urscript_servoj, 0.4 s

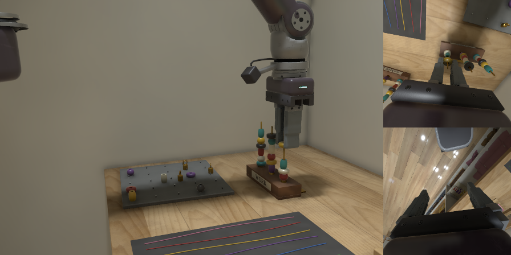R joints -13 4 41 115 0 19 13, 326 -126 221, 0 0 -100, 0 100 0, 94. L joints 45 64 11 64 0 41 0, 420 547 112, -1 -1 -100, -70 71 0, 20. Torso joints 820. Base. Camera 590 -124 291, -49 85 -21, 87 49 -4
servoj([-0.2283, 0.0717, 0.7224, 2.0077, 0.0009, 0.3400, 0.2273]) # right
rq_move(0) # right
servoj([0.7824, 1.1209, 0.1917, 1.1204, -0.0019, 0.7171, -0.0040]) # left
rq_move(200) # left
set_torso([0.820])
set_base([0.000, 0.000, 0.0000])

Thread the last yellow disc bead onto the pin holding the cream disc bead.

servoj([0.7826, 1.1810, 0.1948, 1.0787, -0.0020, 0.6959, -0.0041]) # left
rq_move(159) # left
set_base([0.000, 0.000, -0.0001])
